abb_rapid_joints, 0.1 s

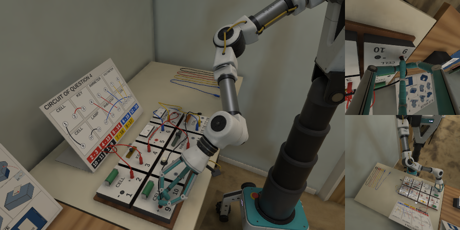R joints 59 -9 -117 76 12 -56 61, 530 334 75, 60 37 -71, 23 77 59, 11, tips 0 0 195, 11 9 196, 18 -10 178. Torso joints 518. Base. Camera 444 753 711, 9 -79 -60, -99 -12 0
MoveAbsJ [59.0,-8.8,-116.6,75.8,11.6,-56.2,60.8], vmax, fine, tool0;
g_MoveTo 11.3;
Set_thumb [0.0,0.3,195.0];
Set_index [11.3,9.4,196.2];
Set_middle [18.4,-10.3,178.0];
Set_torso [517.7];
Set_base [0.0,0.0,0.0];

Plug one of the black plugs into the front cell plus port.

MoveAbsJ [58.6,-9.1,-116.9,75.0,12.3,-55.7,60.5], vmax, fine, tool0;
g_MoveTo 12.8;
Set_thumb [0.0,-14.7,202.0];
Set_index [1.1,1.4,192.4];
Set_middle [17.9,-10.4,178.4];
